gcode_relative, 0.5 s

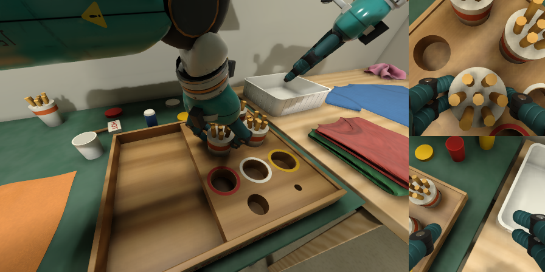R 460 -370 168, 46 26 -85, 50 -87 0, 79, tips 0 -49 146, 12 48 147, -12 48 147. L 397 -140 70, 26 -32 -91, -78 -62 -1, 49, tips 0 35 145, 12 -31 146, -12 -31 146. Base. Head -20 40. Camera 188 -29 271, 72 -26 -64, -34 -94 0

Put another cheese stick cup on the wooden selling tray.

T1 G91 G1 X0.0 Y0.0 Z0.0 A0.0 B0.0 C0.0 S79.7
T2 G91 G1 X0.1 Y-0.5 Z-1.7 A0.0 B0.0 C0.0 S55.2
T2 M100 (thumb) 0.0 11.6 1.3
T2 M100 (index) 0.0 -8.9 0.8
T2 M100 (middle) 0.0 -8.8 0.8
